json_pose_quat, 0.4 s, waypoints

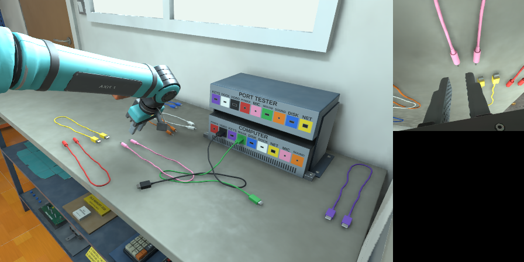R 566 166 64, -3 59 -81, -100 -6 0, 21. Base. Camera 99 -491 465, 68 57 -46, 65 -76 1
{"arm": {"position": [0.566, 0.166, 0.064], "rotation": [0.212, -0.691, 0.653, 0.225], "gripper": 0.021}, "base": [0.000, 0.000, 0.000]}

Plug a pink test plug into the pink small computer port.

{"arm": {"position": [0.567, 0.174, 0.022], "rotation": [0.313, -0.649, 0.610, 0.329]}}
